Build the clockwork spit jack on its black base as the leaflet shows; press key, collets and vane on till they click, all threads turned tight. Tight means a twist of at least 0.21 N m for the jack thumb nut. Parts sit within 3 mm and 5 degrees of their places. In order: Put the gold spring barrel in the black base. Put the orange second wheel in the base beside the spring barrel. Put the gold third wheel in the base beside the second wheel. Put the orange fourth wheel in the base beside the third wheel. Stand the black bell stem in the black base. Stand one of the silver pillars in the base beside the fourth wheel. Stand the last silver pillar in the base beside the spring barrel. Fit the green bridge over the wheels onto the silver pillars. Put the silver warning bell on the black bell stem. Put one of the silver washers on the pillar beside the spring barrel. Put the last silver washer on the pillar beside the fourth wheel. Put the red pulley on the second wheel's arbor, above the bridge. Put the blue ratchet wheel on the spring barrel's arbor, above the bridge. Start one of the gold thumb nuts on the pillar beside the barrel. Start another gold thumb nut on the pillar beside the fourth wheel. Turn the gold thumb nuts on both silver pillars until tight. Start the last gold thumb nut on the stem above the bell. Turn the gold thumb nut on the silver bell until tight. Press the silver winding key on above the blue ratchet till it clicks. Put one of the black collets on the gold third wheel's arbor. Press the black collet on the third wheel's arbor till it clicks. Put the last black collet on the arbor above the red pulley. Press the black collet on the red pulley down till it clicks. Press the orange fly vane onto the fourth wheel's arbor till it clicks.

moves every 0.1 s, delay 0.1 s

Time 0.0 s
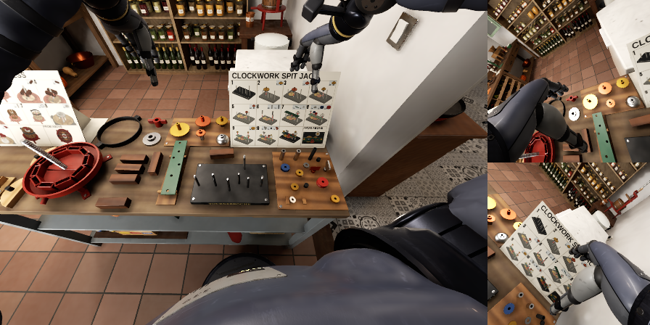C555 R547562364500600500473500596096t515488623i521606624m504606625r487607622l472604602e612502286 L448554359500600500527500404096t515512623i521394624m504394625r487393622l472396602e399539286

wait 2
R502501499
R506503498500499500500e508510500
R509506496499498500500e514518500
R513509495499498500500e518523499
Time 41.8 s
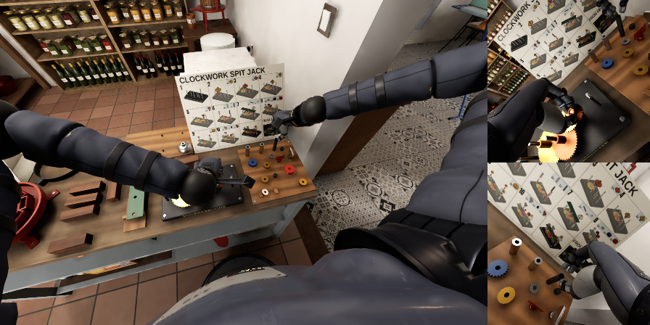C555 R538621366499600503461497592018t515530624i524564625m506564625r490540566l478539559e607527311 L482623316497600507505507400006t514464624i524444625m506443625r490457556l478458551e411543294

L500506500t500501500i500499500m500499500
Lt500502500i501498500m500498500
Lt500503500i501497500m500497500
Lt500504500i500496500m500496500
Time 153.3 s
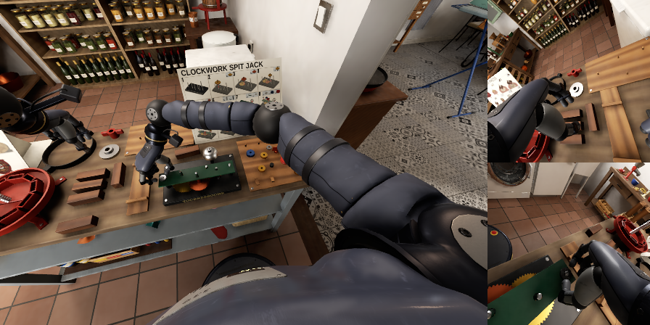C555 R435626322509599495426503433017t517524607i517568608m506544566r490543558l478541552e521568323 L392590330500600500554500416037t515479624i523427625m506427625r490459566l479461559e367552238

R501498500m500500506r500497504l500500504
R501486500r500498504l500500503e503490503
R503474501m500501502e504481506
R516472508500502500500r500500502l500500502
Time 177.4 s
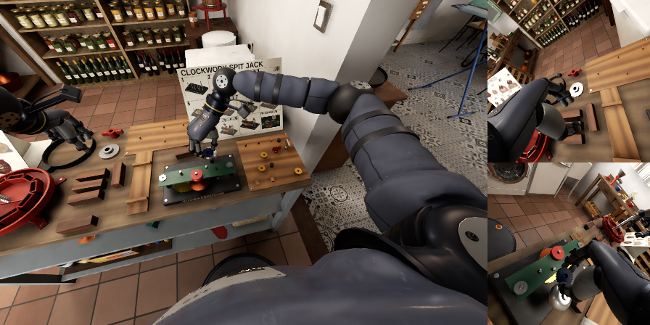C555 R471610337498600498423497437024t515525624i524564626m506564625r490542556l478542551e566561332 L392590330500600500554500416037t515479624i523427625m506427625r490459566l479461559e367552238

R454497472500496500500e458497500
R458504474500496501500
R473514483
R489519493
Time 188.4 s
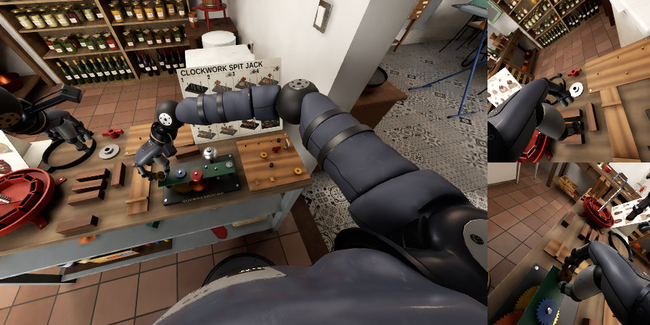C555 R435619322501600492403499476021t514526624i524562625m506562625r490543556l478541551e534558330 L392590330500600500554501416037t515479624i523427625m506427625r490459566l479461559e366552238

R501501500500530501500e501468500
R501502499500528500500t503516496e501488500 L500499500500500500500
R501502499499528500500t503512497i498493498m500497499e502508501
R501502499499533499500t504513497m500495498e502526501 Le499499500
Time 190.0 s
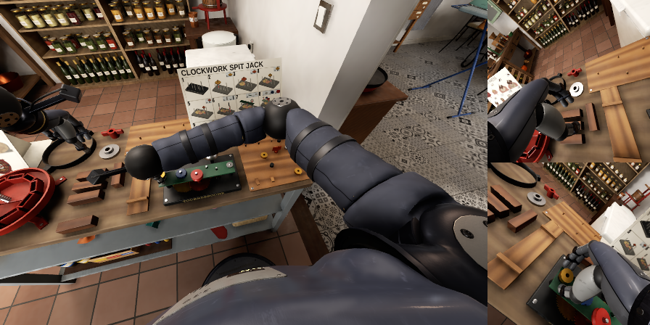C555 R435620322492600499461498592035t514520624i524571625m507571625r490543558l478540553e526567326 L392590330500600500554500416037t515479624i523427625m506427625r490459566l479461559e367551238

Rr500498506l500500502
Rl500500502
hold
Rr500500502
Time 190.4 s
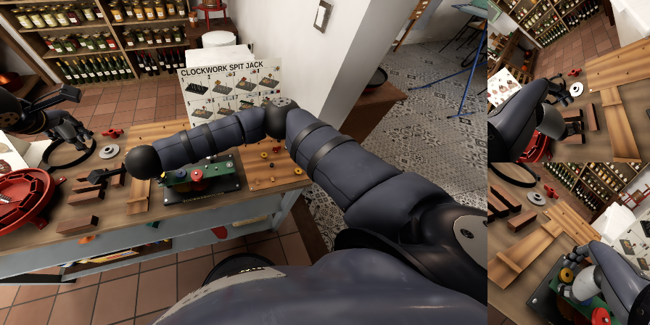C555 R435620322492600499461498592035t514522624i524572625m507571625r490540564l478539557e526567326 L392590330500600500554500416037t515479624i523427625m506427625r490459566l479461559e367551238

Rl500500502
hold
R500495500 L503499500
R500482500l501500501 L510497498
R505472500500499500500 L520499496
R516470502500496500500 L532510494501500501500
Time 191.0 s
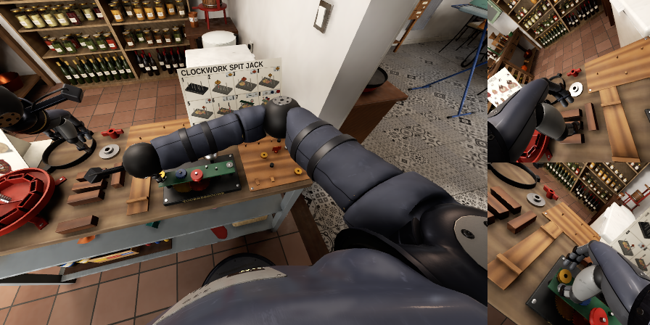C555 R435617322492600499461498592035t514522624i524572625m507571625r490540566l478539559e526565326 L394590330500600500554500416037t515479624i523427625m506427625r490459566l479461559e367551239

R528477504501490500500 L540520493
R536490505501481500500 L543524493
R542501506501474500500 L543524493
R548506507501471500500e572498508 L542525492501500501500
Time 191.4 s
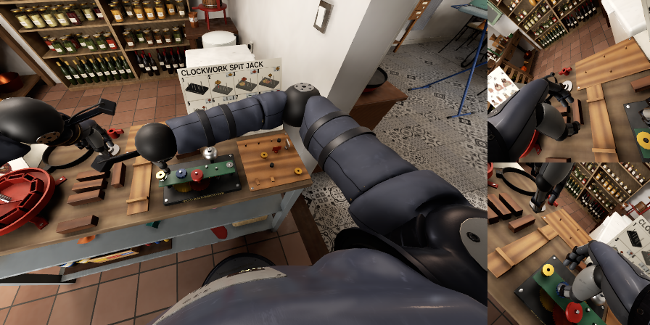C555 R446607323492600499447497585035t514522624i524572625m507571625r490540566l479539559e539561331 L409596327499600501554502416037t515479624i523427625m506427625r490459566l479461559e369554245

R553507507501471500500e575497501 L541525492
R554506507500471500500e575495494 L541524492
R554507507500471500500e573491488 L537521493
R554507508501471500500 L528517495
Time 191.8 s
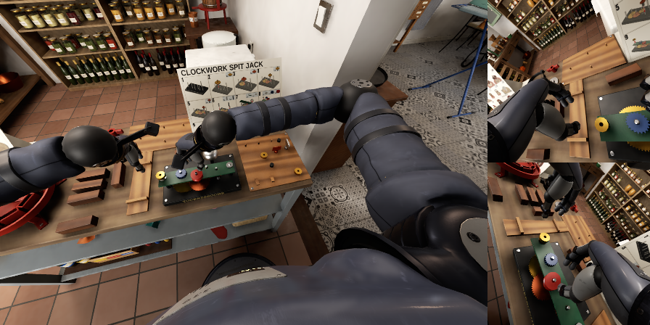C555 R467610325493600497416496555035t514522624i524572625m507571625r490540566l479539559e571560331 L427607323498600502554503416037t515479624i523427625m506427625r490459566l479461559e373559256

R553506508501472500500 L518511497501500500500
R551505507501473500500 L508504498
R549506507501473500500
R549506508501473500500
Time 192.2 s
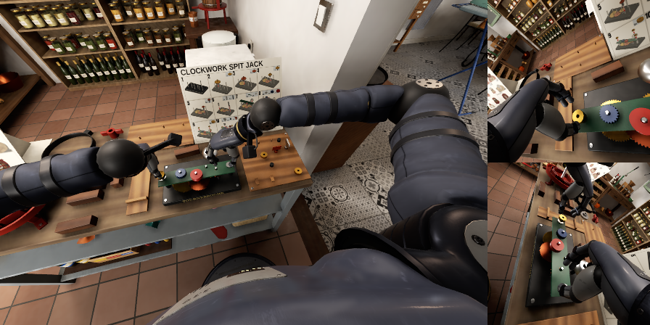C555 R490612328494600496401495516035t514522624i524572625m507571625r490540566l479539559e596555322 L435612322498600503554504416037t515479624i523427625m506427625r490459566l479461559e377563262

R551506508501473499500
R553507507501471499500 L500500500
R553507507500470500500e517502485
R553506507500470500500
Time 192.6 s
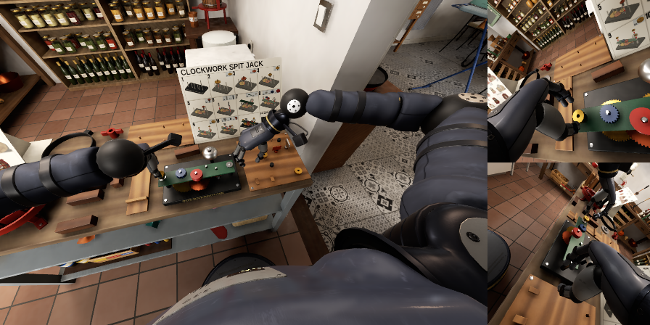C555 R513615331496600497403495476035t514522624i524572625m507571625r490540566l479539559e610557312 L435612322498600503554504416037t515479624i523427625m506427625r490459566l479461559e377563262

R554507507501471499500
R554507507501471499500
R553507508501470499500
R547506507501470499500
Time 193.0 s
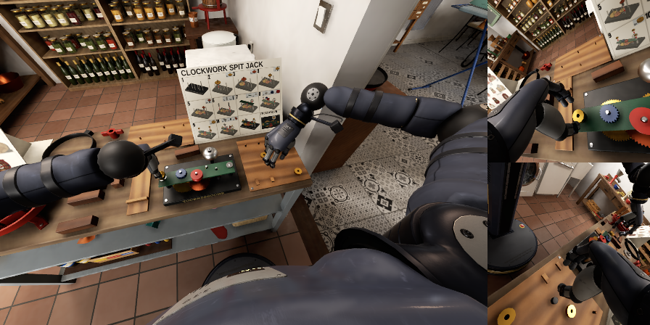C555 R536618334496600497422495438035t514522624i524572625m507571625r490540566l479539559e616558307 L435612322498600503554504416037t515479624i523427625m506427625r490459566l479461559e377563262

R540507506501472499500e497499503
R533517504500480498500e498500502
R527527504500489498500
R517531502
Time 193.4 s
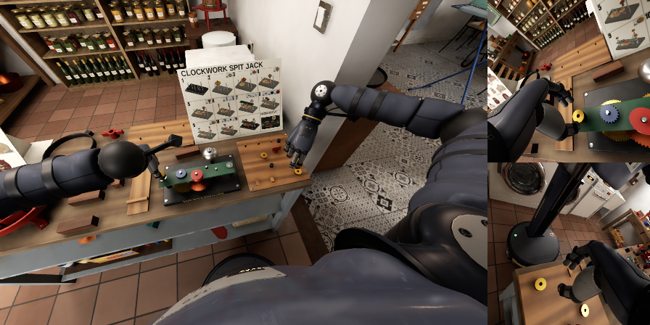C555 R554623336497600497450496413035t514522624i524572625m507571625r490540566l479539559e616559306 L435613322498600503554504416037t515479624i523427625m506427625r490459566l479461559e377563262

R507527501
R500516500 L500500500
hold
hold
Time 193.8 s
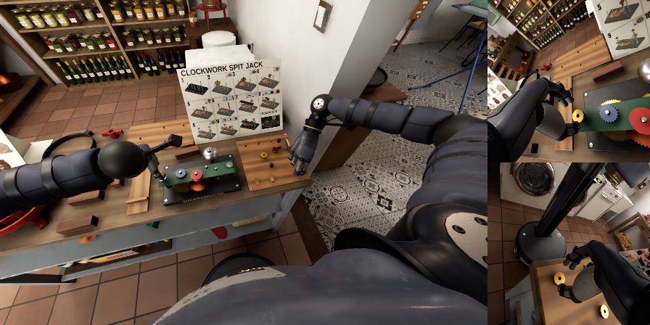C555 R558633336498600497453497412035t514522624i524572625m507571625r490540566l479539559e615562306 L435612321498600503554504416037t515479624i523427625m506427625r490459566l479461559e377563262

hold
hold
hold
R500505501 L500506500498500499500
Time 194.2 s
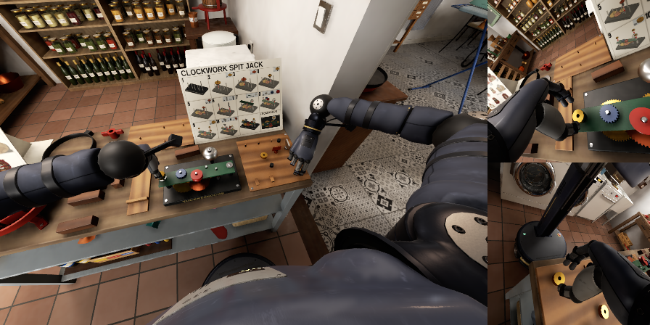C555 R558633336498600497454497412035t514522624i524572625m507571625r490540566l479539559e615562306 L435612322498600503554504416037t515479624i523427625m506427625r490459566l479461559e377563262

R500511502 L500511499497500498500
R500514501499499500500 L500514500
R500514501t501504500i500495500m500496500 L500514500499500500500t500494500i500503500m500505500
R500511500500500500500t501505500m500495500 L501510500i500510500
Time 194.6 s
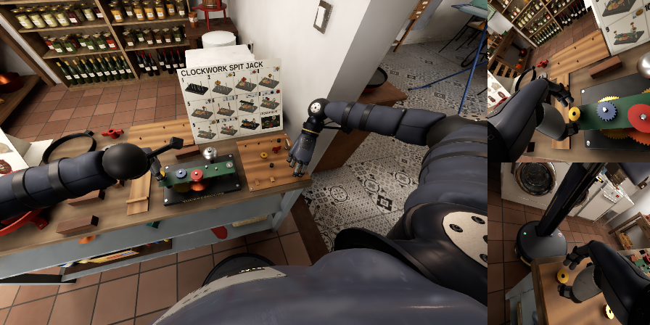C555 R558638337498600496454496411035t514522624i524572625m507571625r490540566l479539559e614564307 L435617321500600500554501416037t515479624i523427625m506427625r490459566l479461559e377565262

R500506500i500495500 L501506500t500494500m500505500
R501503499t500504500i500494500m500495500 L500503500t500495500i500504500m500505500
Rt500504500i500495500m500495500 Lt500499500m500501500
R500501500t500499500i500494500m499500500 Lt501495499i500501500m500502499r500500499
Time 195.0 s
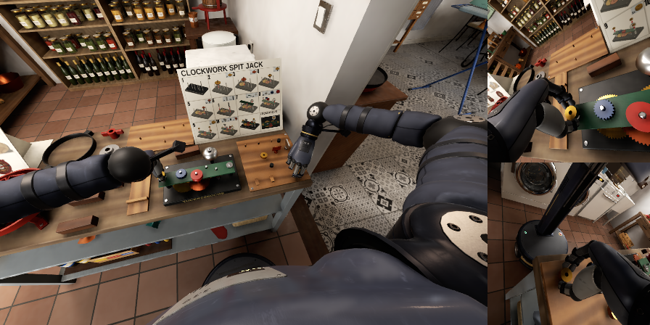C555 R558641337498600497454496411024t515526624i524565626m507566625r490540566l479539559e613565308 L436620321499600500554500416024t515473625i524435625m506434626r490459566l479461559e378567262

Rt501506499i499498499m500498499 L499501500t501491497i500504499m500503498r500500497l501500498
Rt501512497i499496498m500496498r500500497l500500498 Lt501489497i499505499m500504498
Rt502516496i499496498m500494498 Lt501489497i499506498m500505498r500500497l501500497
R500498500t501511497m500496498r500500497l501500497 Lt501487497i499506499m500506499r500500497
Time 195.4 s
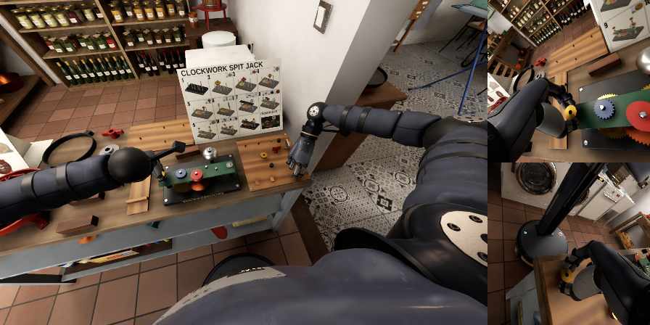C555 R558641337498600497454496411023t515527624i524564625m507565625r490540564l479539558e613565308 L435620321499600500554500416022t515472624i524435625m506434625r490459563l479461557e378567262

R499486500t501511497i499494498m499494498r500500497l501501497 Lt501485496i499507498m500506498l501500498
R496474500r500500497 L500500500r500500497l500500498
R484468499500497500500i499494499l500500498e497490505 Lt501484496l500500498
R470470497500493500500t501512497r500500497l500500498e487492514 Lr500499497l500500498
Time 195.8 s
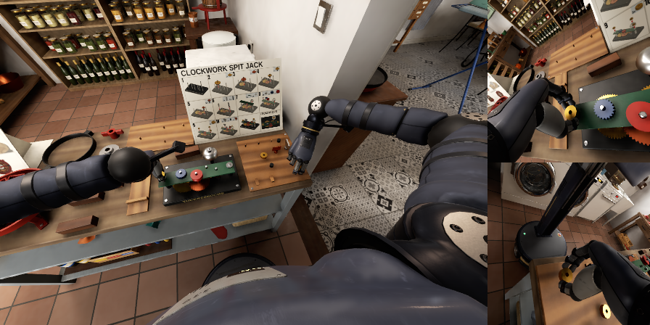C555 R557633337498600497454496411022t515527624i524564625m506565625r490540561l479540555e614563307 L435620321499600500554500416022t515472624i524436625m507435625r490460560l479461555e377567262

R457476497500490500500t501514497i499493499m500494498l500500498e477494522
R450484497500489500500t501515496i499492498m500493498r500501497l500501498 Li499507498m499506498r500499498l500499498
R448487497500488500500t501516496l500501498
R447488497500488500500i499492497m500492497
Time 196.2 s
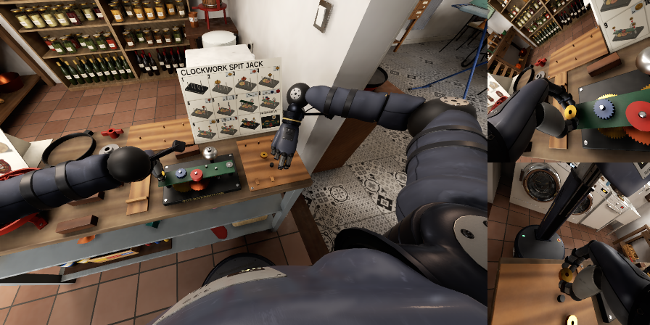C555 R538624336499600497468497405022t515528624i524564626m506565625r490541558l479540552e606560315 L436619321499600500554500416021t515472624i524436625m506435625r490459558l479460552e378567262

R447488496500488500500r500501499l500501499 Lm500506498r500499499l500499499
R447488496500488500500e453496522
R447487497500488500500
R448487497500488500500t503516496r499501499 Lr500499499l500499499
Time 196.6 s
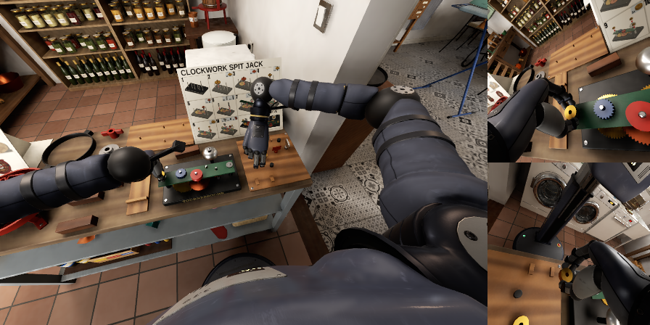C555 R515618335500600497486497401021t514528624i524564625m506565625r490542557l478541551e586561326 L436619321499600500554500416021t515472624i524436625m506435625r490458557l478459551e378567262

R451489497500488501500
R455492497500489501500e450496508
R468502498500493500500
R482511498501497500500
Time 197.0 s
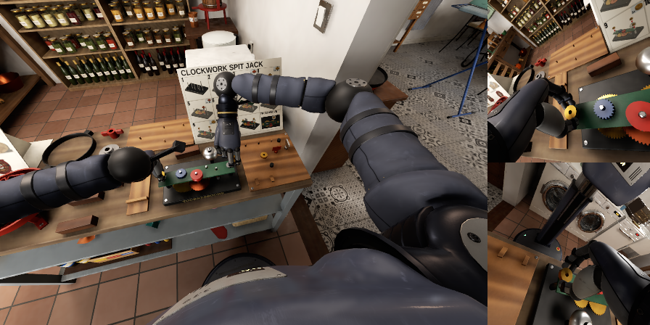C555 R494615334501600496504496400021t515528624i524564625m506565625r490542556l478542551e561560332 L436620321499600500554500416021t515472624i524436625m506435625r490457556l478458551e378567262

R493511499
hold
hold
hold
R500500502500500501500
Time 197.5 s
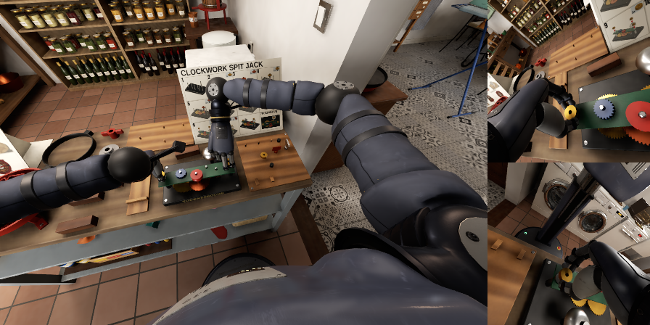C555 R492618333500600497504497400021t515528624i524564625m506565625r490542556l478542551e558561332 L435620321499600500554500416021t515472624i524436625m506435625r490457556l478458551e378567262

R500502503
R500503502500500501500
R500503500
R500502500
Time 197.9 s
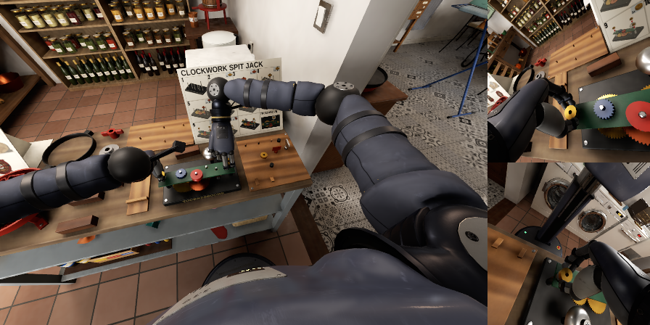C555 R492619334499600497504497400021t515528624i524564625m506565625r490542556l478542551e558562332 L436620321499600500554500416021t515472624i524436625m506435625r490457556l478458551e378567262

R500502500
hold
R500501500
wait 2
R500501500500521500500t501517495i498492498r500501500 L499500500500522500500t502484495i499508497
R500501500500542500500e539503496 L499501500500544500500e478485462
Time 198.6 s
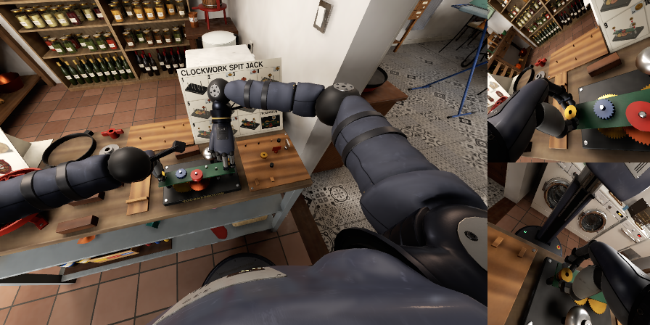C555 R492620334499600497504497400021t515528624i524564625m506565625r490542556l478542551e559562332 L436620321499600500554500416021t515472624i524436625m506435625r490457556l478458551e378567262

R501501500500550500500i498491497 L500500500500552500500t501483495i499508498
R500501500500549500500e547498491 L500500500500551499500
R500501500499544501500 L500500500500547499500e490481477
R500501500499539501500 L500500500501541499500
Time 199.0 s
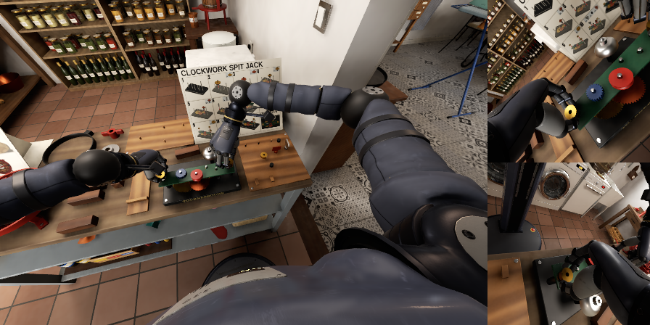C555 R492620334498600499442498419021t514528624i524564625m506564625r490543556l478542551e576563330 L435620321499600499488499401021t516471624i524436625m506435625r490457556l478458551e370561247

R500501500500536500500 L500500501500538499500
R500501500500535500500 L500500501500536499500
R500501500500534501500t504517495i498492498e520483493 L500501501501536500500
R500501501500534500500 L500500501501536500500
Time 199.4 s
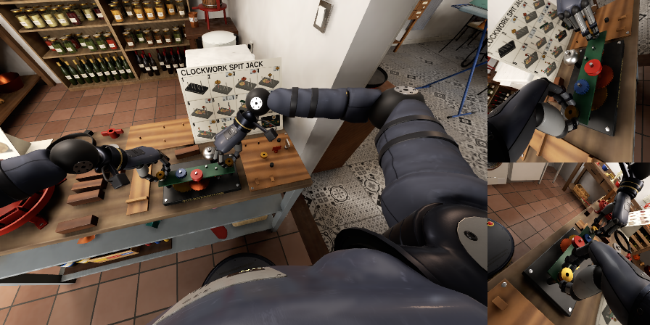C555 R492619334497600500408498461021t514528624i524564625m506564625r490543556l478542551e589560325 L435619321500600500436499424021t516471624i524436625m506435625r490457556l478458551e368555245

R500501500500534500500 L500500501500536500500e506502517
R500502499500533500500e510501495 L500500501500536500500
R500502499499534500500e506520495 L501500501500537500500
R500502500499537500500e501528496 L501500501500539500500t499484495i498509497
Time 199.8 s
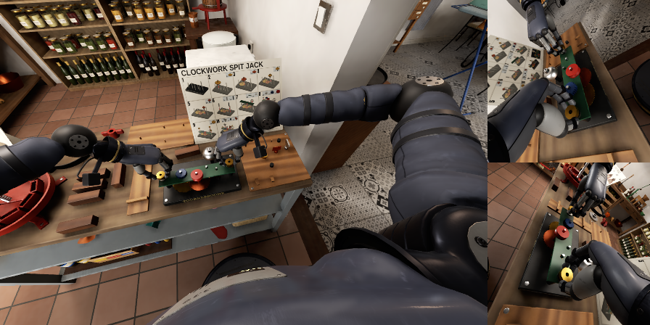C555 R492620334497600502401497510021t514528624i523564625m506565625r490543556l478542551e595556323 L435620321500600501406500466021t516471624i524436625m506435625r490457556l478458551e371556251

R500502500500540500500 L501500501500541500500
R500502500500544499500 L501501501500546500500
R500502500500548499500 L501500500500550501500e525503541
R500502501500550500500e460519512 L501500501500552501500
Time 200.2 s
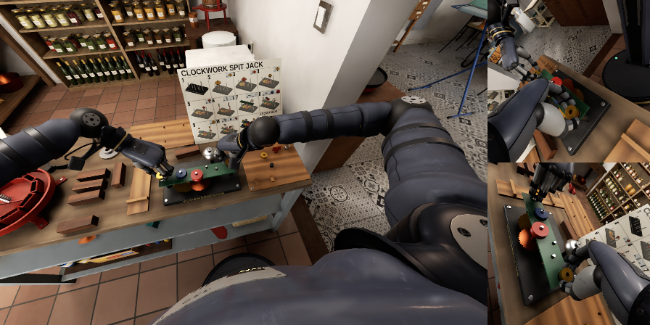C555 R492620334498600503422497563021t514529624i523564625m506565625r490543556l478542551e592566323 L435620322501600501404501526021t516471624i524436625m506435625r490457556l478458551e377560263

R500501501500549500500t504514496i499492498m500493498 L501500501499552501500t498486496i499507498m500504499
R500501500500534499500t501506499i500497499m500497499 L501500500499536501500t499494498i499503499m500502499
Rt499500500i500501500m500501500 Lt500501500i500499500m500499500
R500501500500486498500t500499500i500502500m500502500 L501500500500488501500t500502500i500499500m500498500e495498495
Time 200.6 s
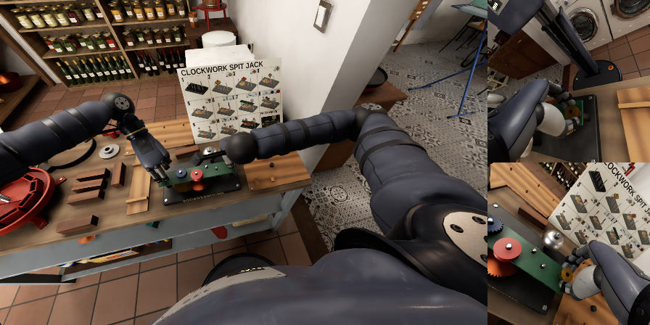C555 R492620334499600503475497597021t514528624i524564625m506565625r490543556l478542551e577572327 L435620321501600500441501581021t516471624i524435625m506435625r490457556l478458551e387559276

R501501500499461499500t501498500i500504500m500503500 L501500500500465501500t500503500i500498500m500497500
R502500500499449499500t500497500i500504500m500503500e545478489 L500500499500455501500t500503500i500498500m500497500
R502500500499449499500e536473491 L500500499499455500500t500502500m500498500
R500499501499453500500t500498500r500499502l500499501 L500500499500459499500e480498469
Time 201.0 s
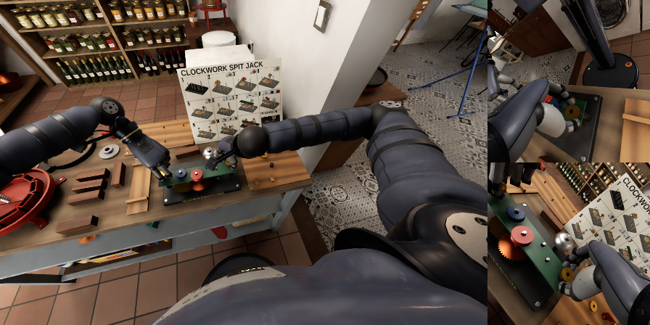C555 R492620334500600502436498577027t514525624i524568625m506568625r490543556l478542551e588567324 L435620322500600501414500552028t517475624i524433625m506432625r490457556l478458551e381559269

R500498502499459501500r500500503l500499504 L499500499500464500500i500499500r500501502l500501501
R500498502499462500500t501500500r500498506l500499503 L499500500500467500500
R500500501499464500500m501501500r500499503l501499505 L500500500500468500500t499500500
R500499501500464500500r500497504l501499504 L500500500500468500500i500499500m500499500r500503503l501501505e489492477
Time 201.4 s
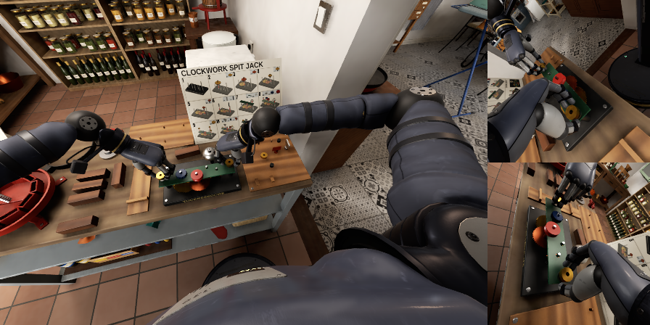C555 R492620334500600501403500524031t514524624i524569625m506569625r490542559l478540554e594559323 L435620322500600500400500498030t516476624i524431625m506431625r490458557l478459551e374559257

R500499501500464500500r500498503l501499504 L500500499501468500500r500501506l501501504
R499498500500463500500r500499503e484519505 L500500499500468500500
R499499499500461500500r500500502 L500500500500467499500r500500504l501502503
R500501500500460500500l500500501 L501500500500465499500l501501503
